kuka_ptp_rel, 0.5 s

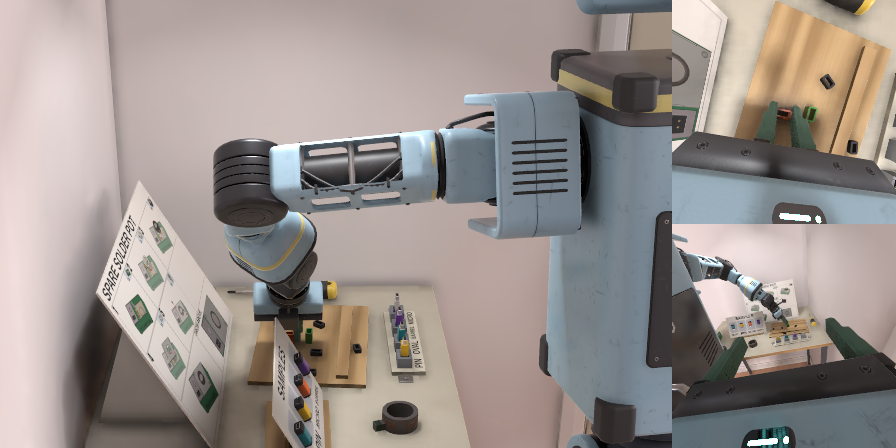R joints 8 14 13 143 -85 85 -38, 278 -126 351, 20 97 -10, 98 -19 7, 110. L joints 80 81 -118 102 50 -23 -139, 379 491 27, 47 -6 -88, -12 -99 0, 19. Torso joints 519. Base. Camera -1276 701 955, 90 -16 -40, -17 -99 1

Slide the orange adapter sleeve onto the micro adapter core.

L: PTP_REL {A1 2.44, A2 2.76, A3 2.18, A4 4.86, A5 0.81, A6 -5.83, A7 1.07}
L: GRIP(10.3)
